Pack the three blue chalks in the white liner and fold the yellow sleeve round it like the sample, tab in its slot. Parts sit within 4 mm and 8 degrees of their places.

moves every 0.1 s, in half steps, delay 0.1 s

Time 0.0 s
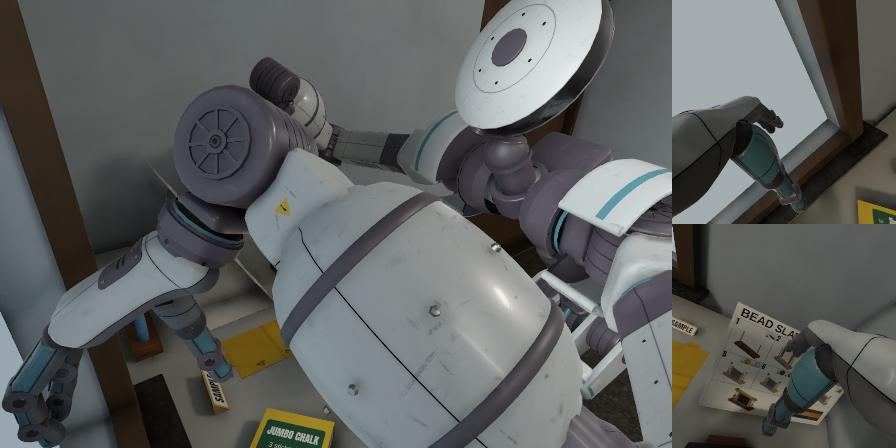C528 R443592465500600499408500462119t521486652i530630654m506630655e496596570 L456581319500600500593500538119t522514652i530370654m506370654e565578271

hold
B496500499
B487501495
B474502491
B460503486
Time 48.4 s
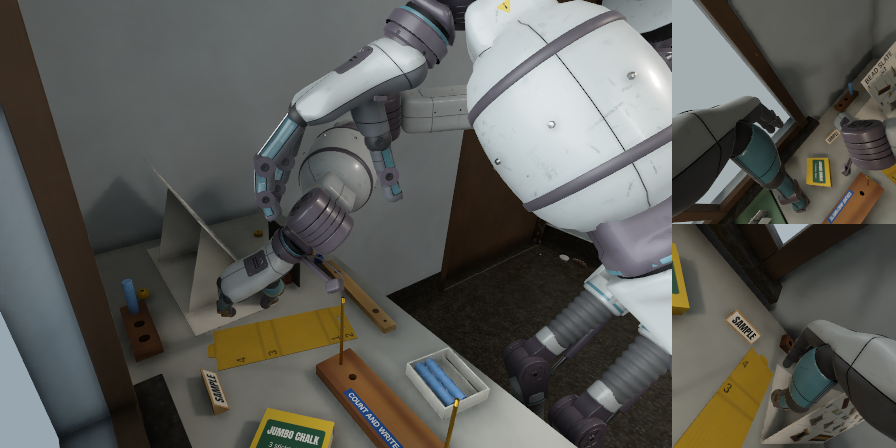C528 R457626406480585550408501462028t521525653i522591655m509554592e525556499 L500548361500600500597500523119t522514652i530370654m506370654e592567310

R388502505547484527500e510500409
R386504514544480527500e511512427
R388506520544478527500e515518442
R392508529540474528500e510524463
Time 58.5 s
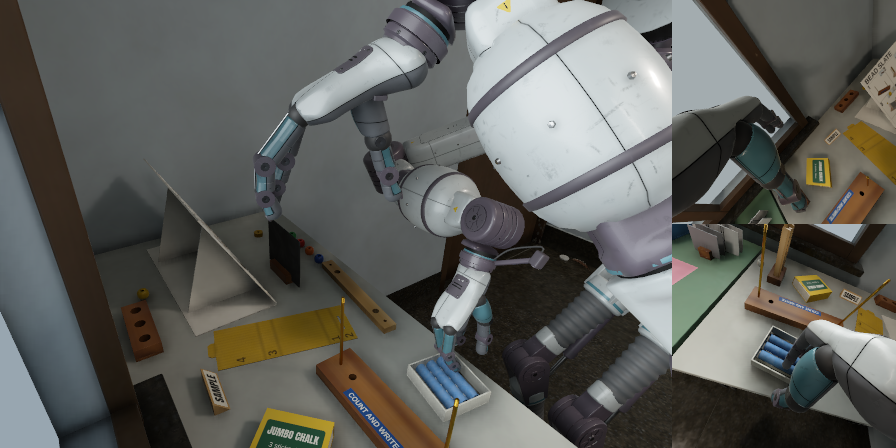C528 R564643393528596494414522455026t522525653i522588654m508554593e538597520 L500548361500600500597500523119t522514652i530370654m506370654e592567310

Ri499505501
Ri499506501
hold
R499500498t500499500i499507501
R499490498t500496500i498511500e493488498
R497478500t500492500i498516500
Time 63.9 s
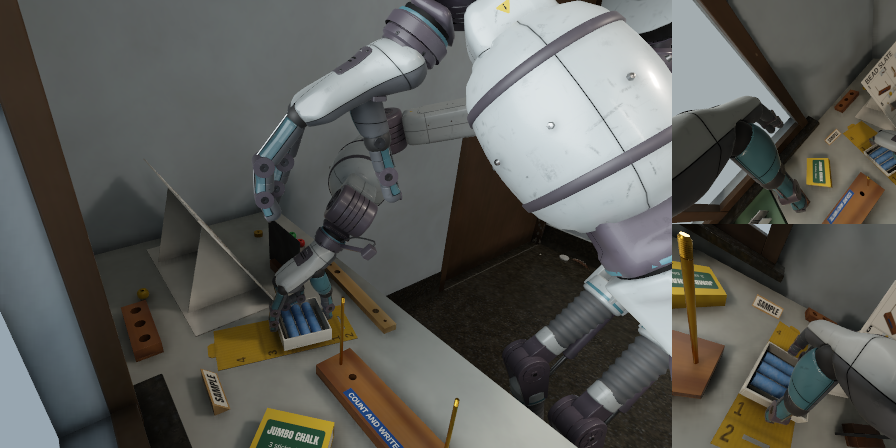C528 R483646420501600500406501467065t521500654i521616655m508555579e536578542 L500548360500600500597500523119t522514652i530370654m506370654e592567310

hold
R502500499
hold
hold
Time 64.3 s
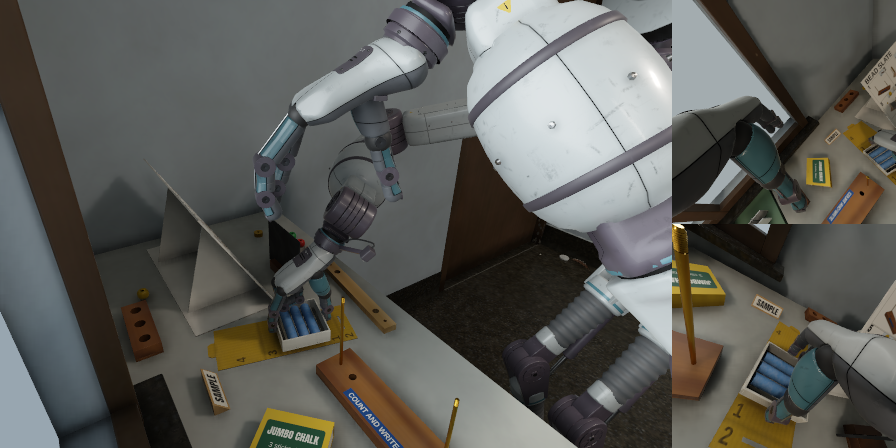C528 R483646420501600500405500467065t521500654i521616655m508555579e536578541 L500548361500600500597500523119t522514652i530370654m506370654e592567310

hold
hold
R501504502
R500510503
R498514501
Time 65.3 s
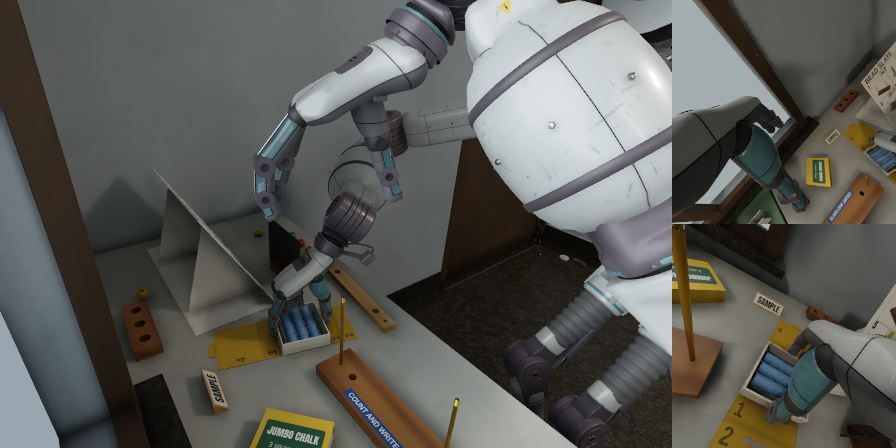C528 R483648420500600500406500467065t521500654i521616655m508555579e537580541 L500548361500600500597500523119t522514652i530370654m506370654e592567310

Rt500499500i500499500
R500498500i500501500
R500494500
R500482500t500499500i500501500
R500470500
R500464500t500495500i500501501m500500501
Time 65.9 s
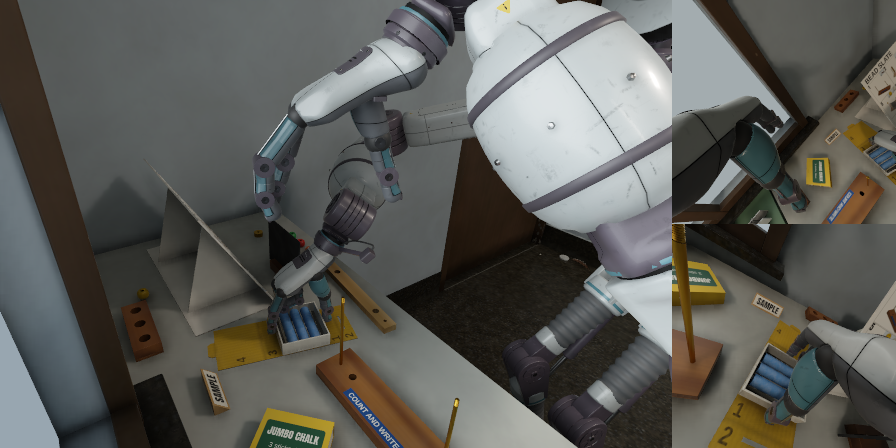C528 R483646420500600500406500467069t521498654i521618655m508555579e537579542 L500548361500600500597500523119t522514652i530370654m506370654e592567310

R500466500t500492499i500507499m500499506e495480504
R500478500i500507499m500498509e497484502
Ri500505498m500499509e498492501
Rt500498500i500504499m500500507
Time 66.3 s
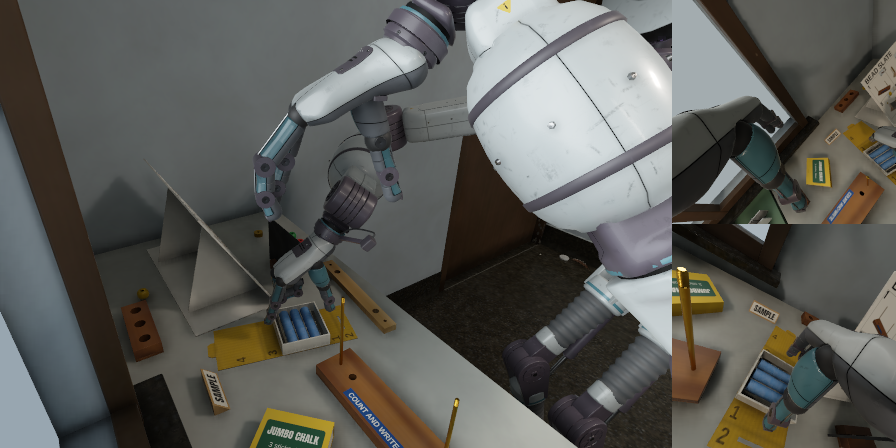C528 R483640420500600500406500467078t521491653i521623655m508554586e536576542 L500548361500600500597500523119t522514652i530370654m506370654e592567310

Rm500501505
hold
hold
Rm500500501
Ri500501500
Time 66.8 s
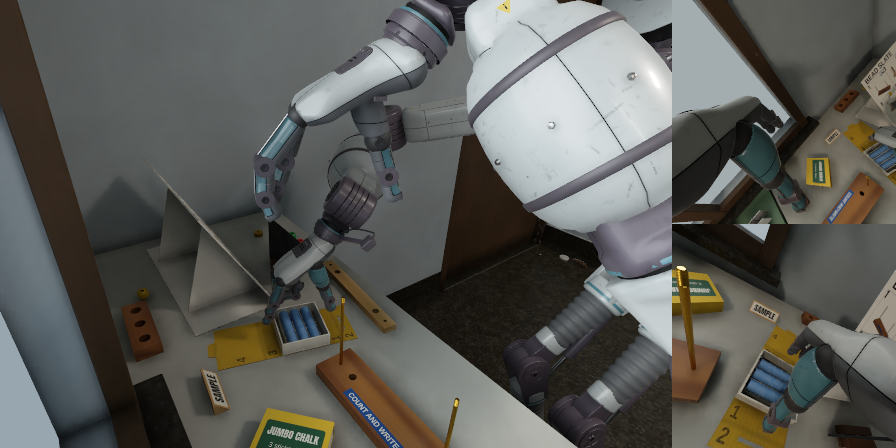C528 R483640420500600500406500467081t521489653i521626654m508554593e536576542 L500548361500600500597500523119t522514652i530370654m506370654e592567310

hold
Rt500499500
Ri500502499
Rt500498499i500503499
Rt500498500i500504499
hold
Rt500498500
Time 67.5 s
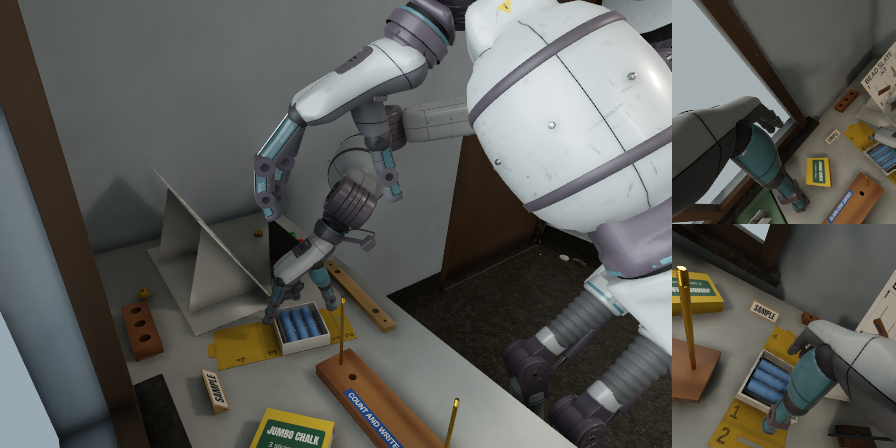C528 R483640420500600500406500467083t521487652i521628653m508554593e536576542 L500548361500600500597500523119t522514652i530370654m506370654e592567310

hold
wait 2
Li499500500m500508500
Li496500500m500532494
Li493500499m501562471
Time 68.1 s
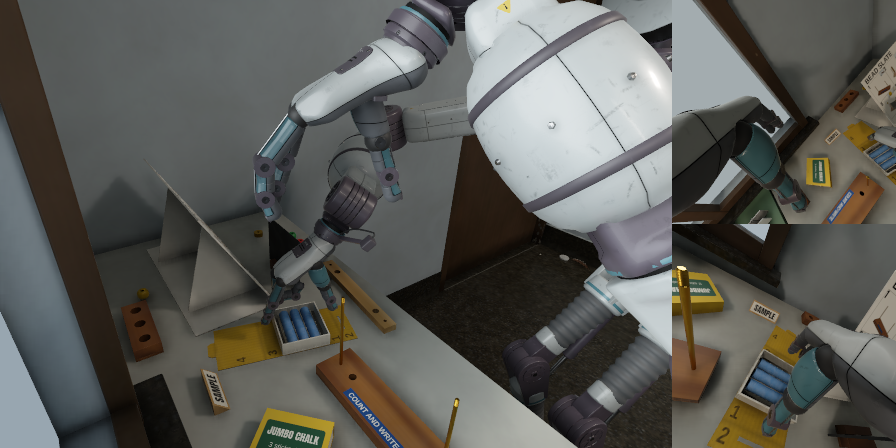C528 R483640420500600500406500467085t521486652i521629653m508554593e536576542 L500548361500600500597500523119t522514652i530370654m506371654e592567310

Li493500499m502565445
Lm502541451
hold
Lm501503491
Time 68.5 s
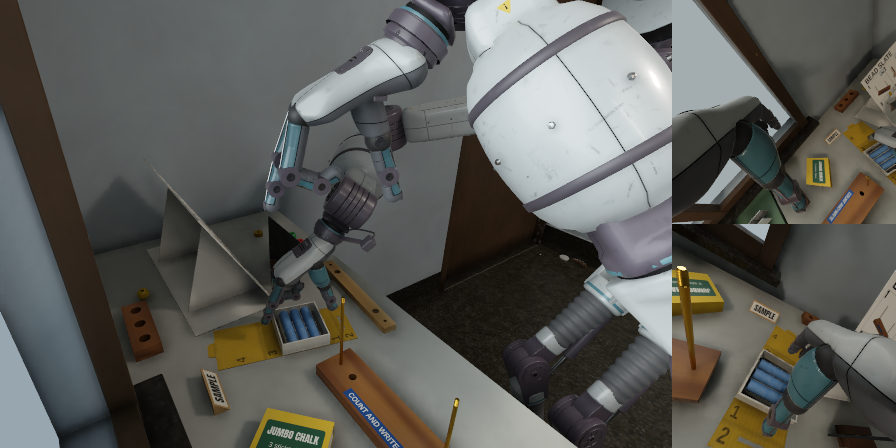C528 R483640420500600500406500467085t521486652i521629653m508554593e536576542 L500548361500600500597500523087t522514652i522371653m508443606e592567310

Lm501501493
hold
hold
Le513474483
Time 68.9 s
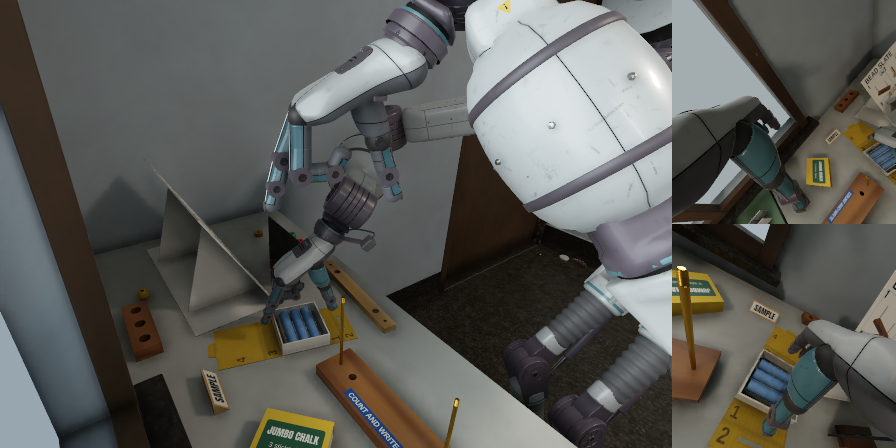C528 R483640420500600500406500467085t521486652i521629653m508554593e536576542 L500548361500600500597500523086t522514652i522371653m509445594e592567310

Le526450468
Le533438464
Le531440468
Le530442470
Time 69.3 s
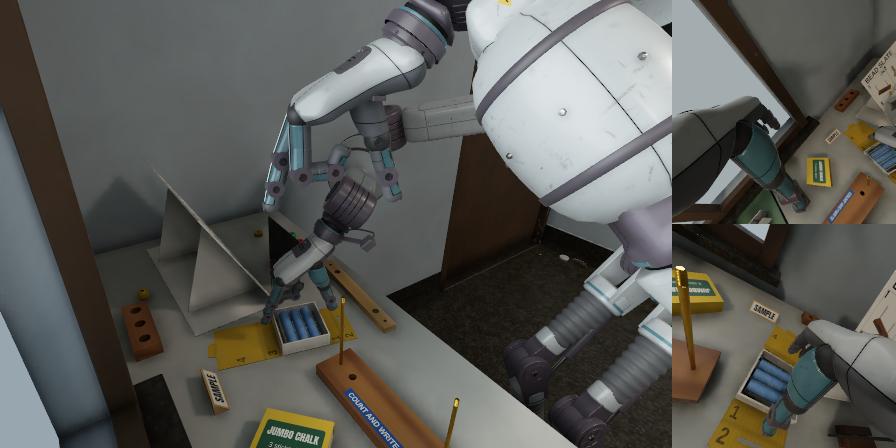C528 R483640420500600500406500467085t521486652i521629653m508554593e536576542 L500548361501600500597499523086t522514652i522371653m509446593e596559305

Le532442472
Le529440479
L500498500e527444480
Le527444483
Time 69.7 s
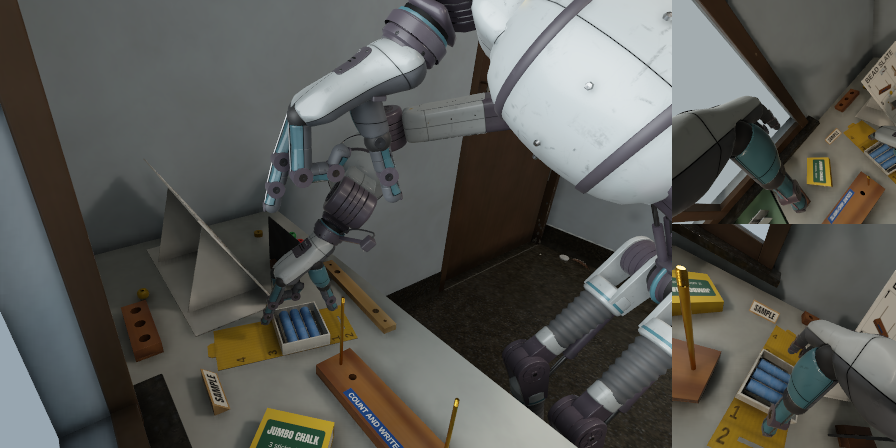C528 R483640420501600500406501467085t521486652i521629653m508554593e536576542 L500548361501600500597499523086t522514652i522371653m509446593e602547300

L502502499500500500500e527444486
Le526440488
Le526444488
Re500504500 Le524446492
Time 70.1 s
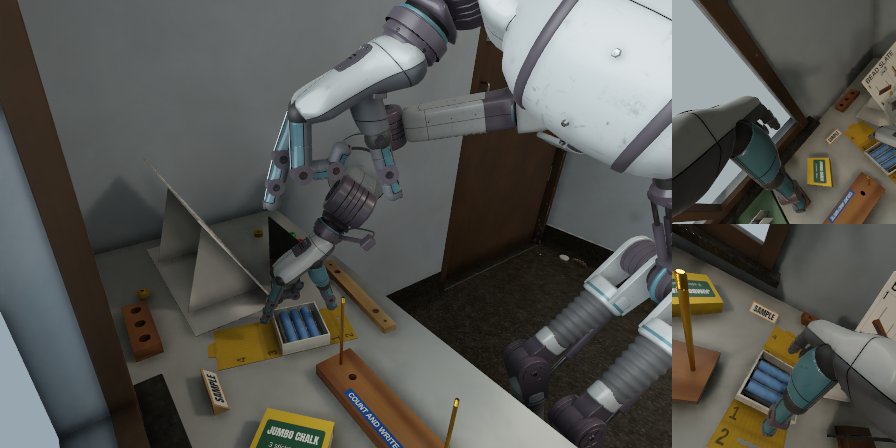C528 R483640420500600500406500467085t521486652i521629653m508554593e536576542 L500548360501600499597500523086t522514652i522371653m509446593e608535297

Le522444496
Le525442497
Le520446500
L500502500e520446503
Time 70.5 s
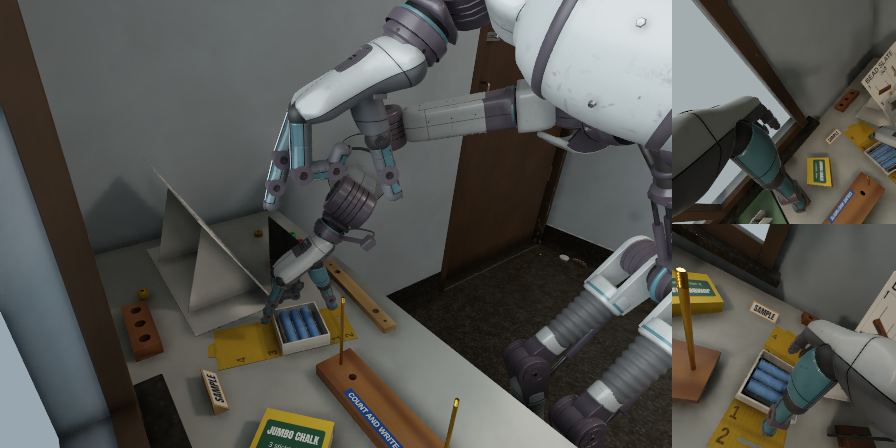C528 R483640420500600500405500467085t521486652i521629653m508554593e536576542 L500548360501600499597500523086t522514652i522371653m509446593e612523296

Le519442506
Le522442506
Le520446507
Le519448509
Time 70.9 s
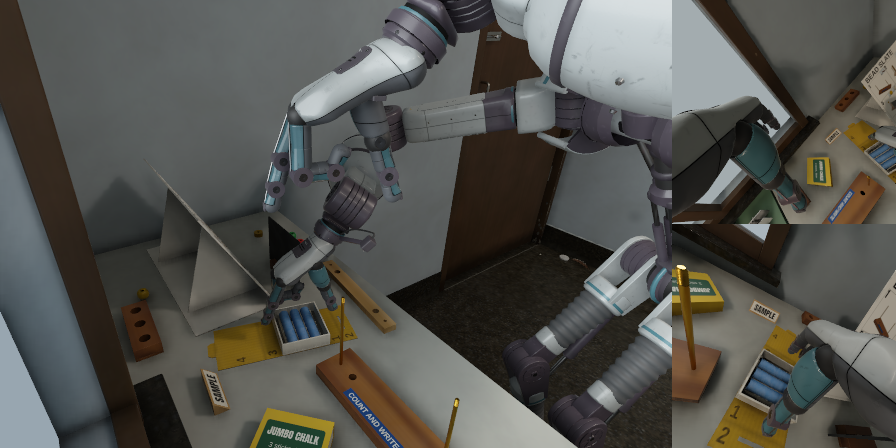C528 R483640420501600500406500467085t521486652i521629653m508554593e536576542 L500548360501600500597499523086t522514652i522371653m509446593e617512297

Le518446511
L498498501e518444514
Le517444517
Le517442520
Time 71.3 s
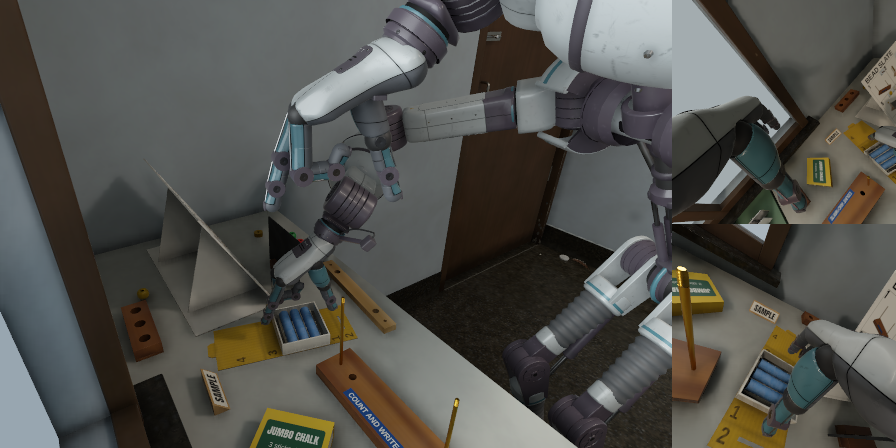C528 R483640420501600500406500467085t521486652i521629653m508554593e536576542 L500548360501600500597499523086t522514652i522371653m509446593e620501299

Le517446520
hold
hold
hold
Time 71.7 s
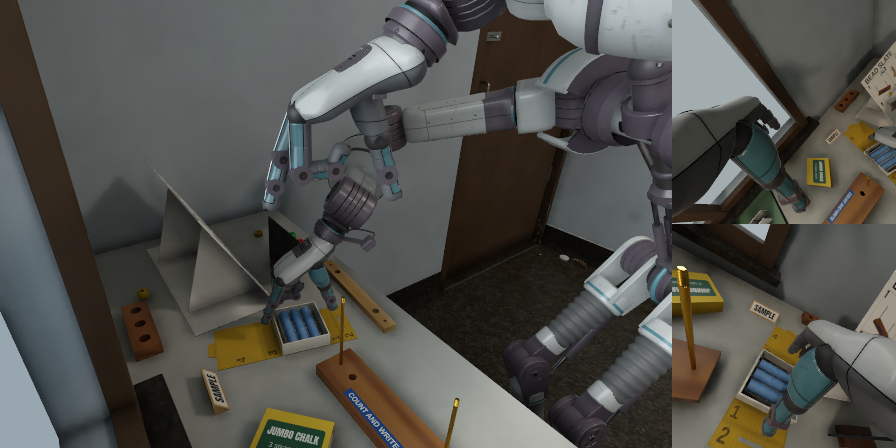C528 R483640420501600500406500467085t521486652i521629653m508554593e536576542 L500548361501600500597500523086t522514652i522371653m509446593e623491303

hold
hold
hold
hold
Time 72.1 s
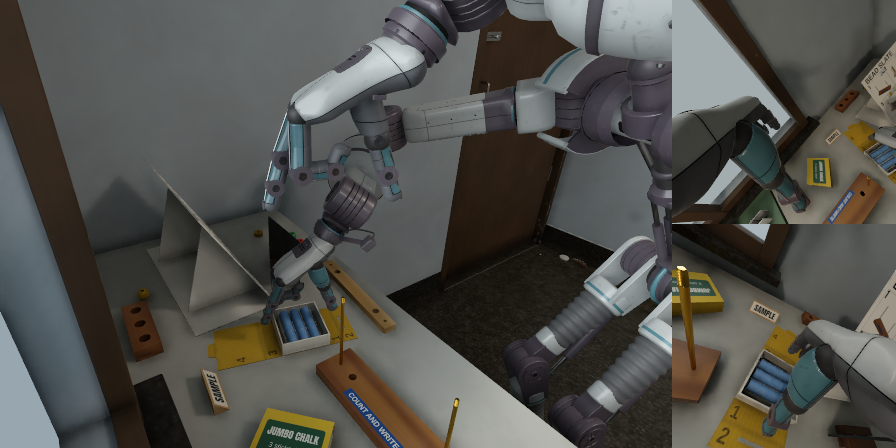C528 R483640420500600500406500467085t521486652i521629653m508554593e536576542 L500548360501600500597500523086t522514652i522371653m509446593e623491303

R516500501498486504500t500507502i500498501 Lt500497501i500510502
R532500504495472506500t500511502i500495502 Lt500494501i500513502
R545500507493460508500t500513501i500491502 Lt500491501i500515501
R550498508490456507500t500512500i500490501e524490557 L501502504t500490500i500512500
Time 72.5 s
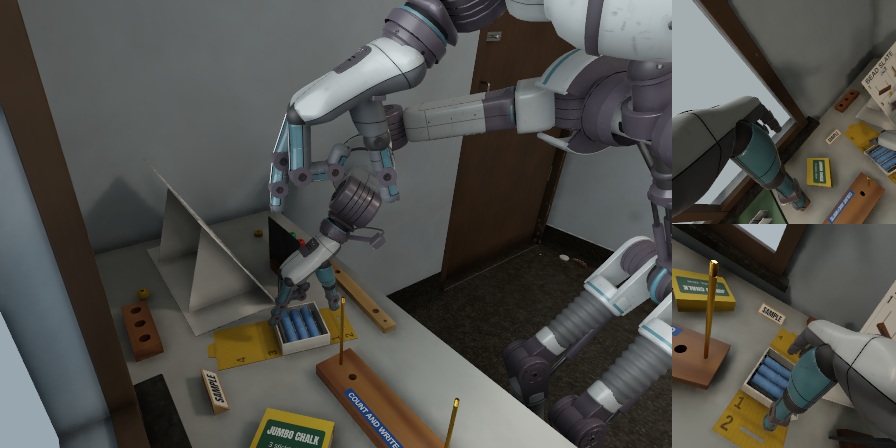C528 R487640420498600498410497456076t521494654i521626654m508554593e537576546 L500548360501600500597499523076t522510653i522381655m509446593e623491303

R552498507490454507500t500509499i500490500 L495520514500502500500t500490500i500511500e483520497
R552498507490452507500t500509500i500490500 L486544525500506497500t500489500i500510497e464550492
R551500505490452507500t500509500i500490500 L477574539499510496500t499489500i500511491e446564497
R548500507490452507500t500509496i500489498 L469590550501510494500t500489500i502510486e441546511
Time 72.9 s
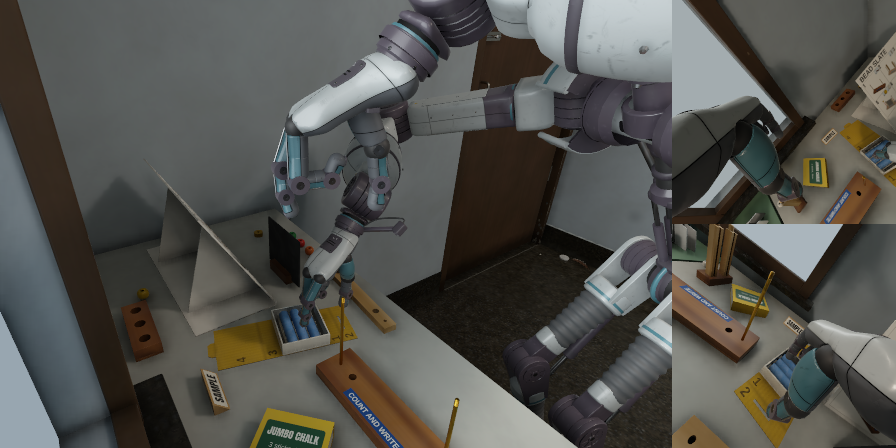C528 R498640422493599491430489429057t521506653i521612655m508554593e542574557 L499554364502600500598498520056t522497653i522396653m509446593e620496302

R550502508490452507500t501510490i500489492 L471598558500512493500t500490495i502509484e439532522
R548500507490456507500t501505495i501494495 L471594558498512494500t502489487i502504492e440526526
R539516506494464505500t500500498i501497493 L472596560499512496500t502490484i501504495e438528530
R524528502495476504500t500500498i501499496 L470594557502512496500t502491484i501503498e441528531
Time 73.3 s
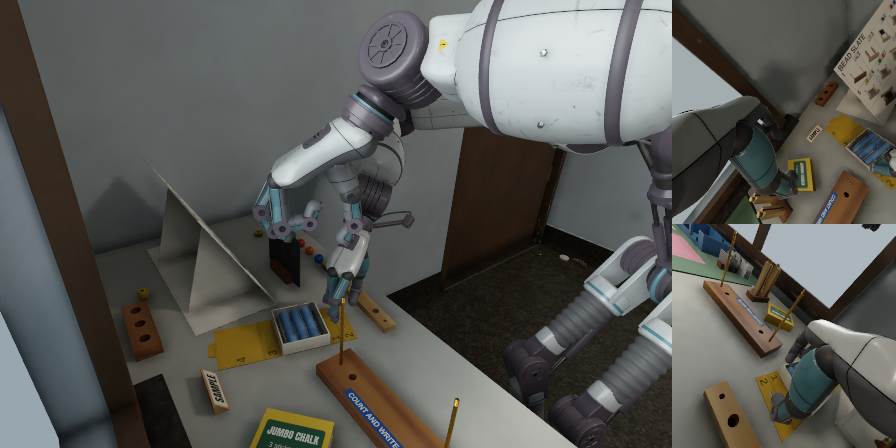C528 R507640423492598483457481412040t522517646i522600649m508554593e546571565 L493574376506600499599494512036t523482645i524407637m509446593e607504306

R510540500497488500500t500504496i500498500 L470598554501512494500t501495491
R502538499t501508495i500496501m500500497 L471600556501512494500t500496496i500502499
R497522500t500501498i500500499m500500501 L471598558501512494500t500501503e438544538
Rm500500501 L471594558501512494500t500499502i501504499m500500498e442540540
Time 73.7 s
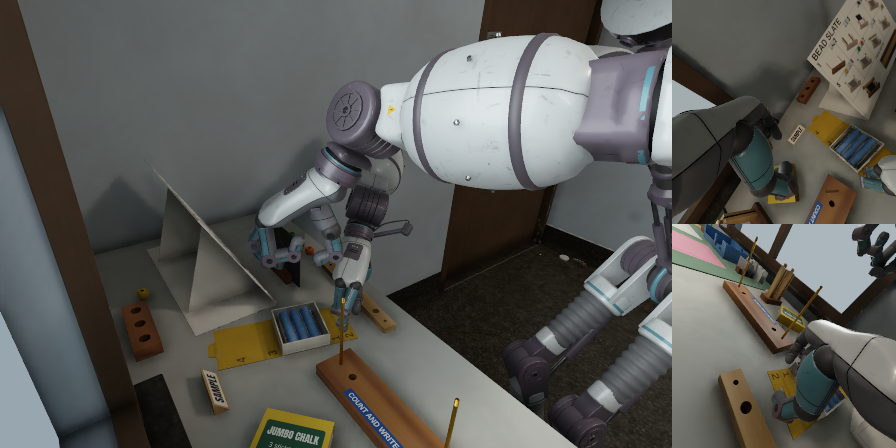C528 R509647423493598481464479409034t523521643i522597647m508554591e547572566 L487594387511599499599489504027t524475634i525410635m509446593e594511312

R501500502i500502498 L470594557499512496500t500499499i500500501m499500500e441540545
Rt500498500 L472596557499512496500t500500499i500501500e443546547
Re500500500 L471596558502512496500t500497498i500502500m500500498e445552547
Re500498500 L470596557502512496500t500500499i500499500m500500501e447556549
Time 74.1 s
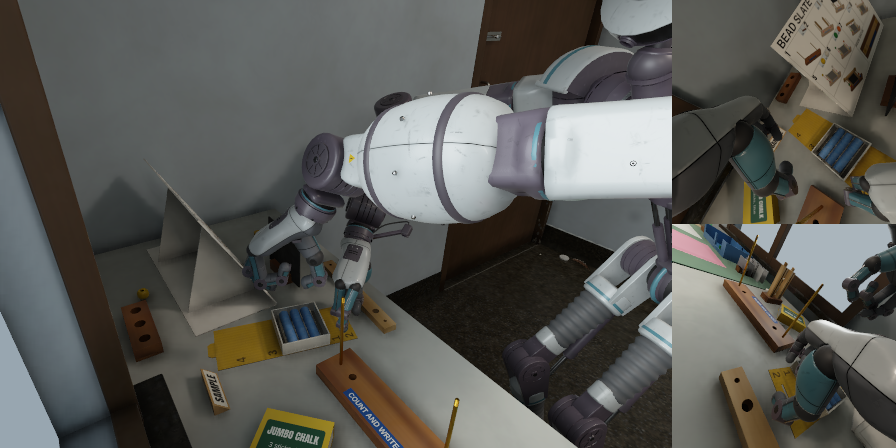C528 R509648423493598481464479409038t522518643i523598645m508554593e547572566 L481613399515599497599485495026t524475634i525412635m508446593e581520322

L470596557499512496500t500499499e451560551
L472598557499512496500e451562555
L474596556502512496500e454558559
L475592550502512496500
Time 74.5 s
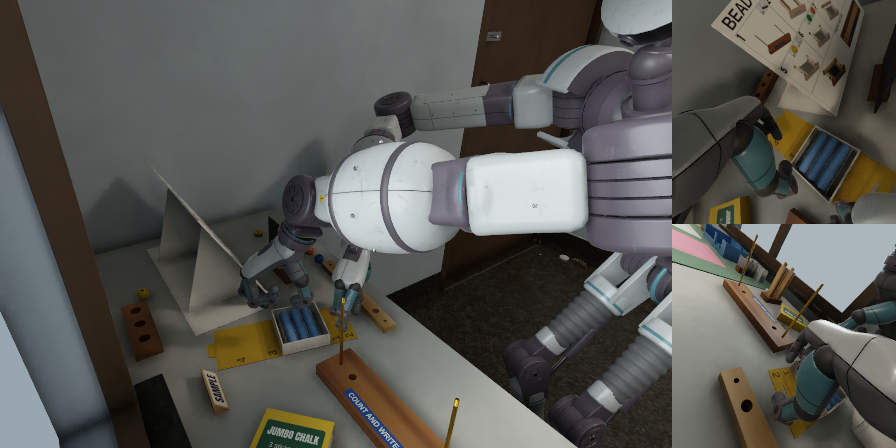C528 R509648423493598481464479409038t523518643i523598645m508554593e547572566 L475633411519598496597481486025t524474633i525411635m508446593e570532333

L482574533
L492558513
L498532501498500501500
hold
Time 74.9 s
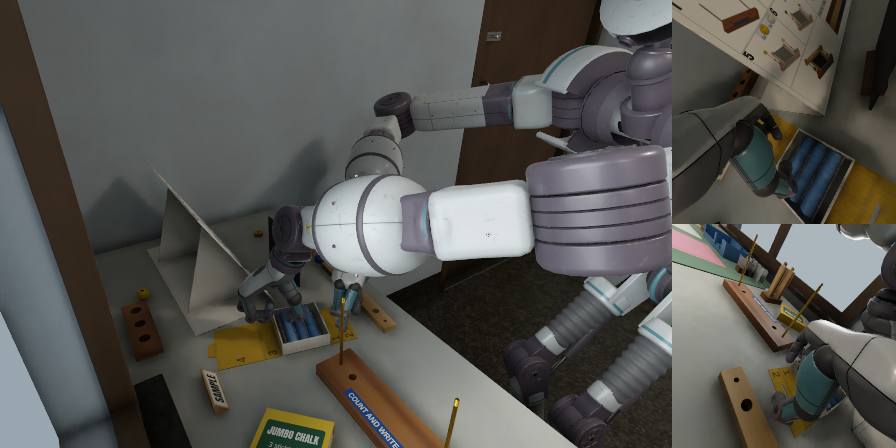C528 R509648423493598480464479409038t523518643i523598645m508554593e547572566 L472648417521598496596479482025t524474633i525411635m508446593e564542342

R500500500
hold
hold
L499500498
hold
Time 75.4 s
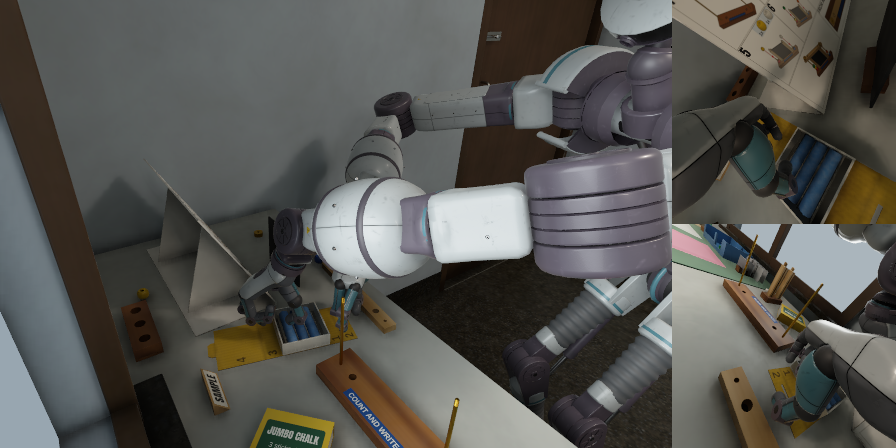C528 R509648423493598480464479409038t523518643i523598645m508554593e547572566 L472648417521598495596479482025t524474633i525411635m508446593e564543342

hold
R497506502500498500500 L501510504
R494514505 L500522507500502500500
R494518502 L501528504
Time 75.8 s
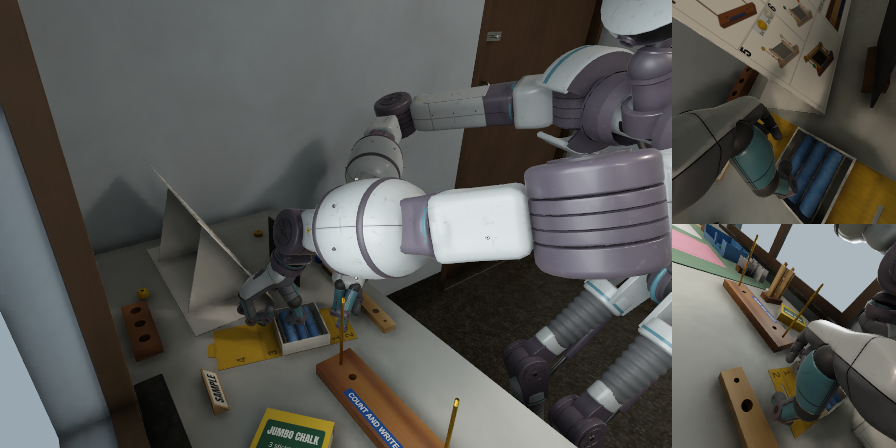C528 R509648423493598481465479409038t523518643i523598645m508554593e546572566 L472649417520598495596479482025t524474633i525411635m508446593e564544342

R497516500 L498522501e500510503
L500512500e498500504
hold
hold
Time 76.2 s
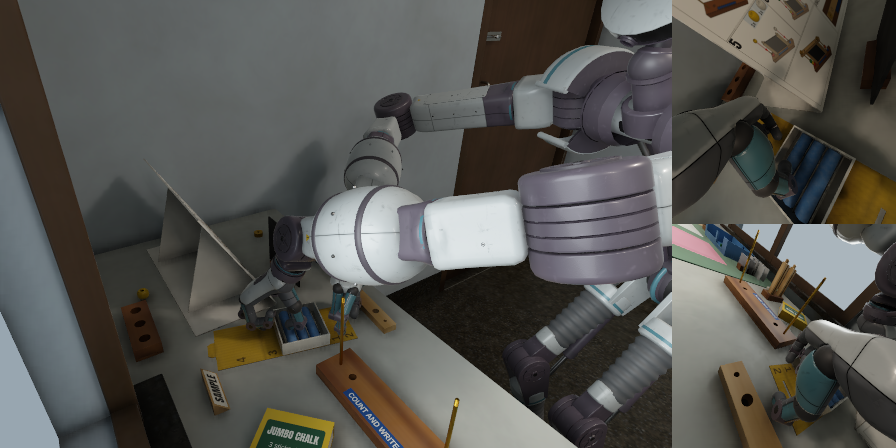C528 R508650423493598481465479409038t522518643i523598645m508554593e546573565 L472652418521598495596479481025t524473632i525411635m508446593e563546343

hold
R490504497 L500510500t501500502
R484504495t500499501 L501512502
R481502494 Lt501501502
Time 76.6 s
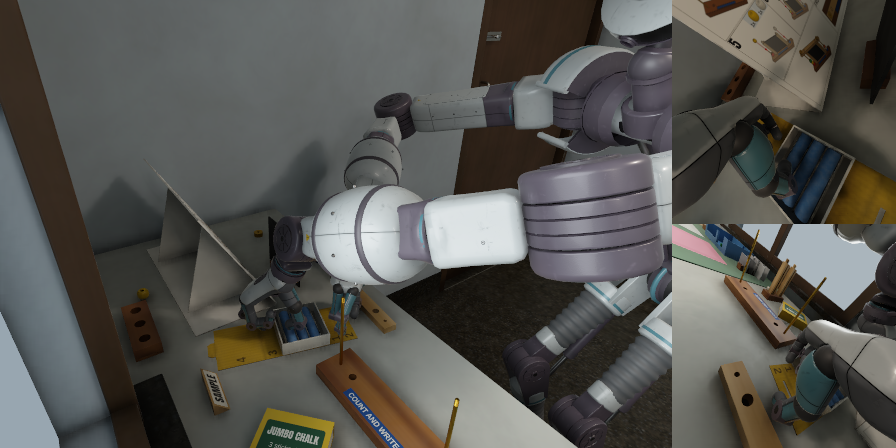C528 R508650423493598481465479409038t523518643i523598645m508554593e546573565 L472652418521598495596479481025t524473632i525411635m508446593e563545343

R485502496 Lt501501502
R490498497
R494492499498498501500
R494486499 Lt501501503
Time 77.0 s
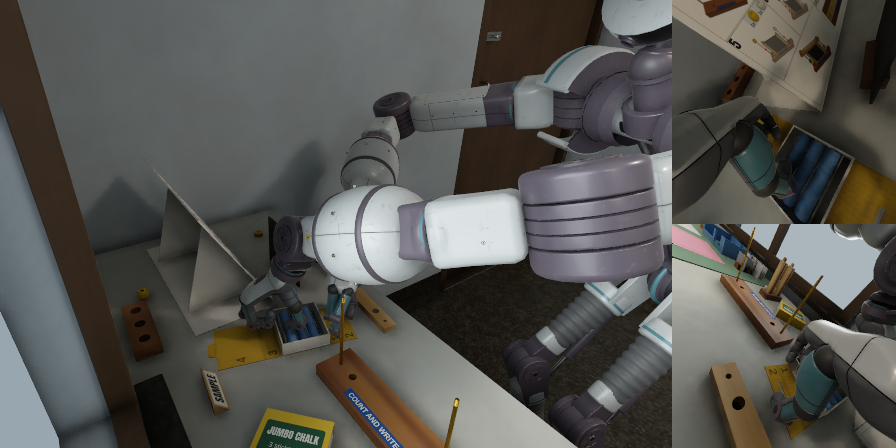C528 R506650422493598481465480409039t524517644i523598645m508554593e545572564 L472652418521598495596479481025t524473632i525411635m508446593e563546344

R494482499500498503500t498501500
R493476498499498506500t497501500
R490470497497498510500 Lt502501503
R488466497495496514500t496502499
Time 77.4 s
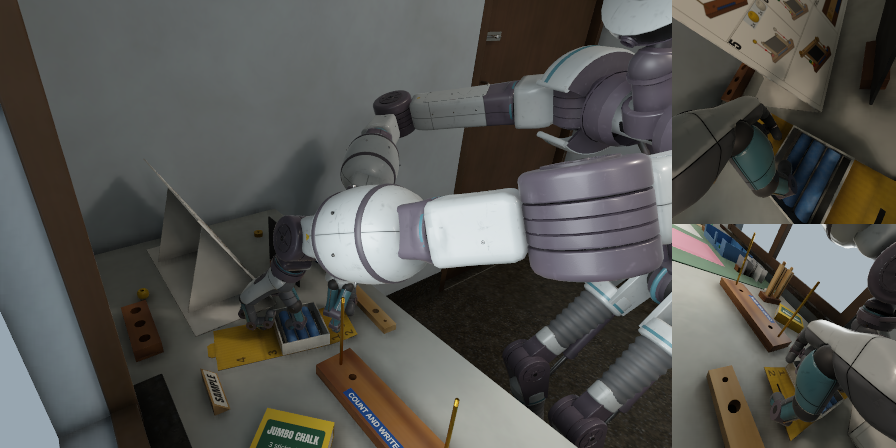C528 R505647422492598480466478408040t524516644i523598645m508554593e545571564 L472652418521598495596479481025t524473633i525411635m508446593e563545344

R485468496493494518500
R482470496494492522500e506498508
R481476494493492525500t496502499e507502510
R482482493493492525500t496502499 Lt502501502
